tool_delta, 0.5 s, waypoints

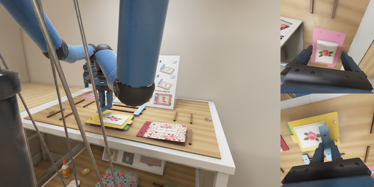R -148 250 664, 0 100 1, -95 0 31, 25. L -297 247 995, 0 100 0, -95 0 31, 94. Base. Camera 316, 0 28 96, 100 -1 0

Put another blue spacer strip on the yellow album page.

R520524506500500500475 L500500500
